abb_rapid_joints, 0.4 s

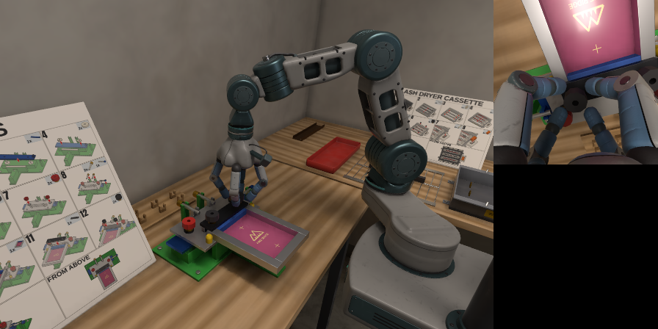R joints 48 -87 18 97 -1 65 12, 472 126 128, 0 0 -100, 89 46 0, 41, tips 0 -30 157, 30 0 157, 0 30 157, -30 0 157. Torso joints 581. Base. Camera 78 683 551, 50 -75 -44, -82 -57 5
MoveAbsJ [47.8,-87.1,18.3,97.1,-0.5,64.6,12.5], vmax, fine, tool0;
g_MoveTo 40.9;
Set_thumb [0.0,-30.1,157.1];
Set_index [30.0,0.0,157.1];
Set_middle [0.0,29.8,157.0];
Set_ring [-29.9,0.0,157.1];
Set_torso [580.9];
Set_base [0.0,0.0,0.0];

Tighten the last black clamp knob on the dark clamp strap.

MoveAbsJ [49.4,-88.8,19.6,95.4,-0.4,65.3,-38.9], vmax, fine, tool0;
g_MoveTo 41.7;
Set_thumb [0.0,-30.5,157.1];
Set_index [29.7,0.0,157.1];
Set_middle [0.0,29.7,157.0];
Set_ring [-30.0,0.0,157.1];
